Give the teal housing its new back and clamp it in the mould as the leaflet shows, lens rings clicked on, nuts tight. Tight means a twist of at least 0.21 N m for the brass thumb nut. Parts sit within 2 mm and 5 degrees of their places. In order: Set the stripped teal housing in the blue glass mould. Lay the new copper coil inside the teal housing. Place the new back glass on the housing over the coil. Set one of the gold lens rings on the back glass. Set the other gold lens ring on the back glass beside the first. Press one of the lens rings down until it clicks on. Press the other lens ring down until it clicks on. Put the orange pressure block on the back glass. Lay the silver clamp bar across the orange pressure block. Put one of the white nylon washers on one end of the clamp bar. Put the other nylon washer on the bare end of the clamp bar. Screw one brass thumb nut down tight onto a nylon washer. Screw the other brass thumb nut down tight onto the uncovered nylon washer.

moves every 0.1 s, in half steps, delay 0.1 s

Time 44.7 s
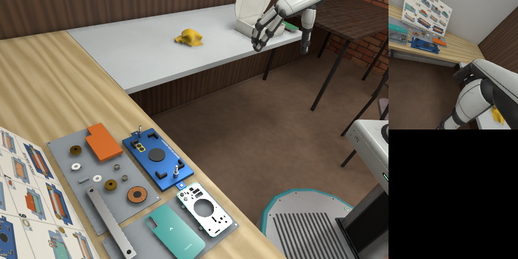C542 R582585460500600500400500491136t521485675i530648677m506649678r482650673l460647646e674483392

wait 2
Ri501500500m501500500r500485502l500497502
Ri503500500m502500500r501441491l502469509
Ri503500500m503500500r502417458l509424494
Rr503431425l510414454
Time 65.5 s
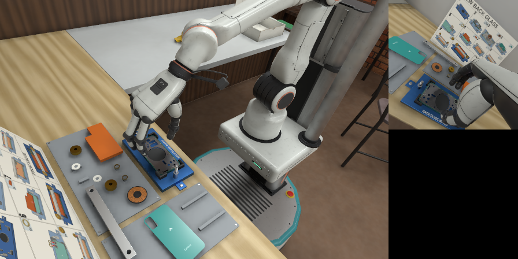C542 R488629384500600500423500436073t522519677i534613678m509614678r486557593l470556584e596534456

R475502420t500510500i500494500m500490500
R473508410t500503500i500495500m500495500
R473514410497500501500t500503500i500497500m500497500
R479520427i500499500
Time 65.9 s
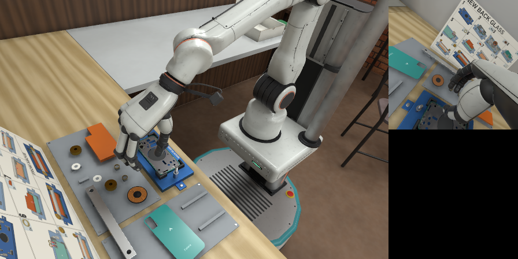C542 R482630367500600501422500437045t522533677i534600678m509599678r486557594l470555584e584533449

R486522447t500511498i499495499m500494498r500501497l500501498
R490520464t500502500i500499500m500499500r500501500l500501500
R493516474t500508498i500495499m500496499r500500498l500500499
R496508488t499496501i501502501m500503501r500500502l500499501
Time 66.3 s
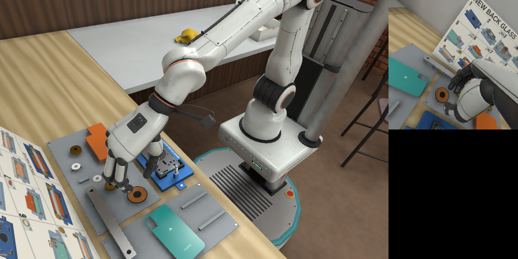C542 R479635353500600500422500437034t522539676i533596678m509595677r486558592l470556583e575534441

R499500497
Rr500500501
hold
hold
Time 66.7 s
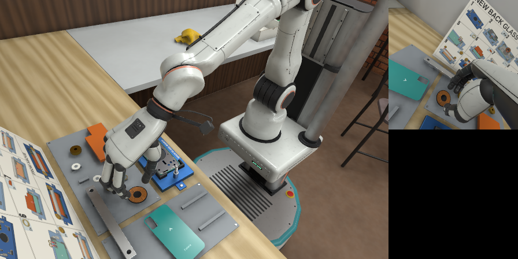C542 R478636352499600500422499437040t521536677i534597678m509597678r486557594l470555584e574534440

hold
R501498503
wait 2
R503504497
R507510494
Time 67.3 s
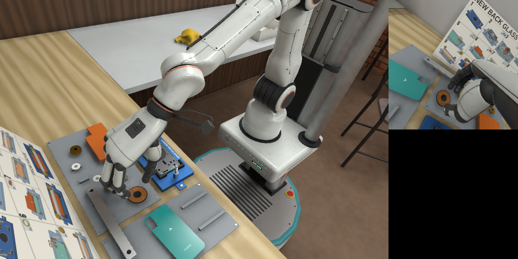C542 R478636352499600499422499437040t521536677i534597678m509597678r486557594l470555584e574534440

R509516493500502500500
R508520495
R505516498
R500510500
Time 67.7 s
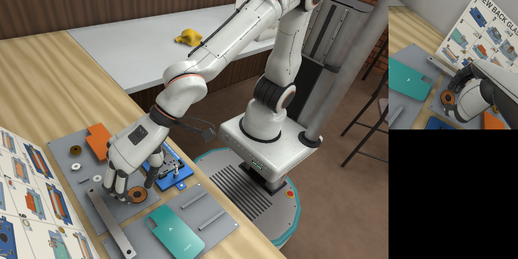C542 R480639350499600499422499438040t521536677i534597678m509597678r486557594l470555584e573535439

R499502502
hold
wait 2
Rt500504500i500495500m500497500
Rt500506500i500493500m500495500
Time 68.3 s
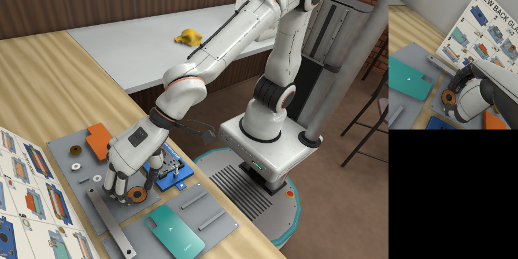C542 R480641350499600499422499438040t521536677i534597678m509597678r486557594l470555584e573535438

Rt500506500i500493500m500495500
Rt500502500i499498500m500499500
Rt501510497i499494498m500496498r500500498l501501499
Rt502523493i498488496m500489496r500500496l501501496
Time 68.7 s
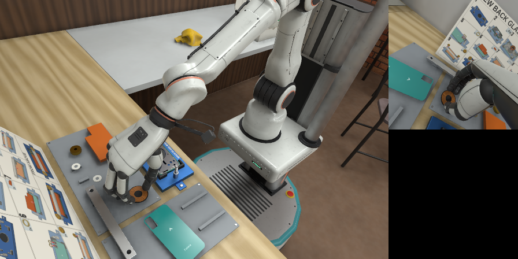C542 R480641350499600499422499438029t521541677i534591679m509593678r486557594l470555584e573535438

Rt503528491i498485495m500486495r500500496
Rr500500496l501501496
Rt503527491i498487496m499486495r500500496l501501497
Rt503524493i498489497m499488496r500500496l501501497
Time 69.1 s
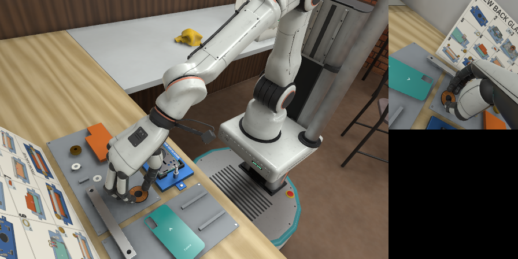C542 R480641350499600499422499438026t521543676i534588678m509593678r486557590l470556581e573535438

Rt502521493i498491497m499489496r500501496l500501497
Rt502519494i499492497m500490496r500501496l500501497
Rt502516496i499493498m500492497r499501496l500501497
Rt502515496r499501496l500501497
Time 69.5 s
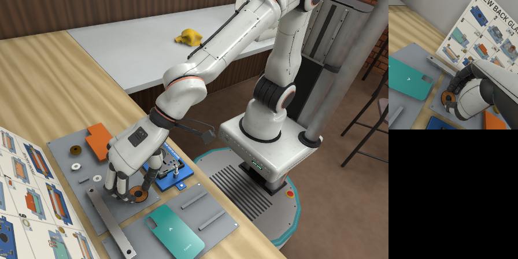C542 R480641350499600499422499438026t521543676i533588678m509593678r486558585l470558576e573535438

Rt502514496i499494498
Rt501513496m500493497r500502498l500501498
R502492501t501512497m500493498
R501484503t501513497r500502499
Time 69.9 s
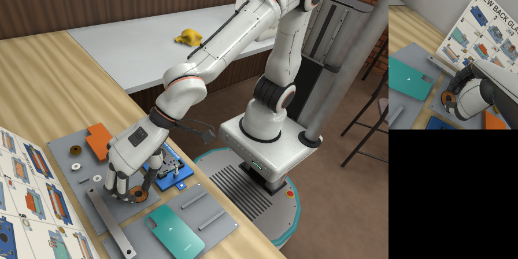C542 R480641350499600499422499438026t521543676i534588678m509593678r486559580l469559573e573535438

R503480514t502515496m499492497
R507480531
R512478547
R515476562m500493497
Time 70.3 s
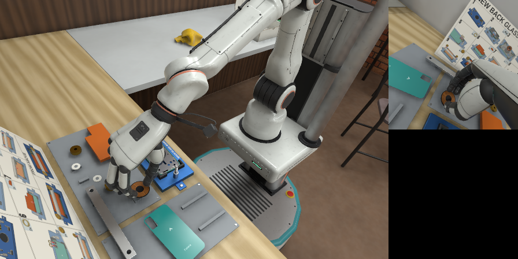C542 R480638352499600499422499438026t521543677i534588677m509592678r486561580l469559572e575534441

R519482574
R519490578
R520498581
R518502576
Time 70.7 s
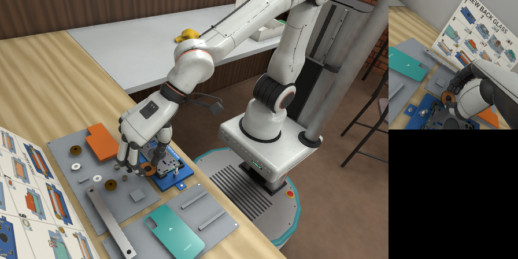C542 R484634368499600498422498438026t521543677i534588677m509592678r486561580l469559572e586533450

R515506562
R510506545
R508506533
R506504524
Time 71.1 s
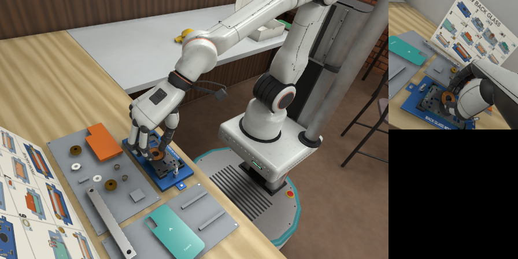C542 R487635380499600498422498438026t521543677i534588677m509592678r486561580l469559572e594534455

hold
R500500504
hold
hold
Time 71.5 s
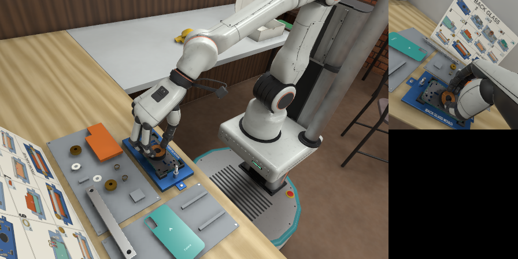C542 R488635384499600499422498438026t521543677i534588677m509592678r486561580l469559572e596534455

R500502500500498500500
R498506499
R497512501
R499514502
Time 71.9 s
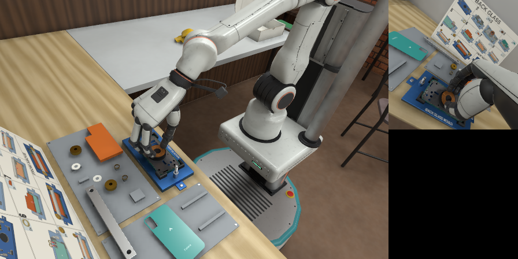C542 R488636384499600499422499437026t521543677i534588677m509592678r486561580l469559572e595534455

R501510503
R499506502
hold
hold
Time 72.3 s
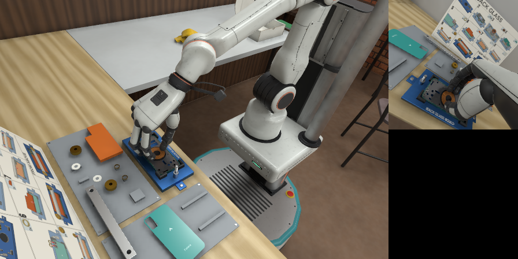C542 R488638384499600499422499437026t521543677i534588677m509592678r486561580l469559572e594534454

R502500501
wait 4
R500500500
hold
hold
hold
R502498501t501511497i499497499m500495498r500499502l501499502
Rt500502499i500502500m500499499r500499505l501497507
R500498500t500496500i500506500m500502500r499499509l501498508
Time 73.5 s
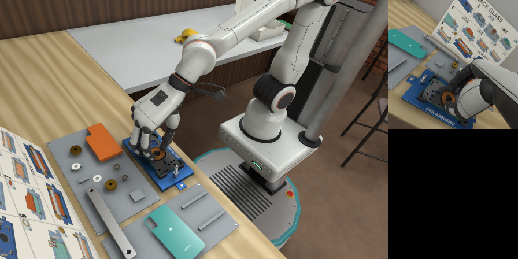C542 R488639384499600499422499437026t521543676i534588678m509593678r486560581l469559573e594534454

R500494500t500495500i500507500r500498507l501498509
R500488500t500495501i500505501r500499503l500499506
R499476502r500500503l500499504
R499470502r500500503
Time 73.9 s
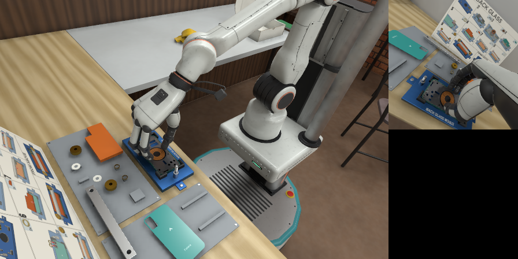C542 R488637384499600499422499437035t521538677i534595678m509594678r486558589l470556583e595534455

R500478500
R500492500t500501500r500499502
Rr500499502
hold
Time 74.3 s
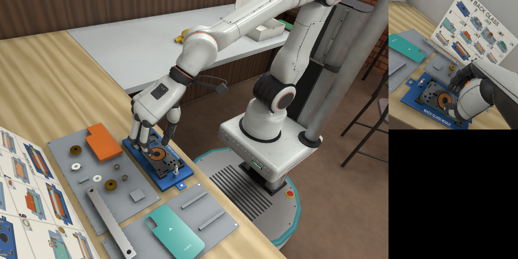C542 R488633384499600499422499437035t521538677i534595678m509595678r486557593l469556585e596534456

R501500498t500498499i500501499m500502500
R504492484t500492499i500507499m500508500
R511484466500498500500t500489500i500511500m500511500
R517478446
R519474430500496500500
